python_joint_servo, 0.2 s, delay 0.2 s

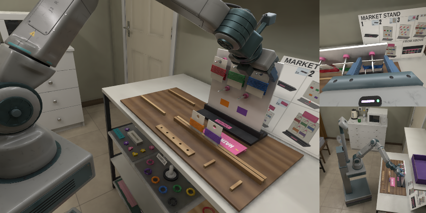R joints 7 39 -60 98 -79 -48 88, 561 -458 246, 75 -33 -57, -41 -91 -1, 66. Torso joints 457. Base. Camera -79 -477 409, 76 45 -47, 53 -85 5
arm.servo_j([0.127, 0.674, -1.054, 1.713, -1.382, -0.839, 1.529])
arm.gripper.move(0.066)
torso.move(0.457)
base.move(0.000, 0.000, 0.000)

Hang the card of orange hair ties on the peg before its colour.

arm.servo_j([0.083, 0.609, -1.099, 1.833, -1.372, -0.852, 1.444])
torso.move(0.458)
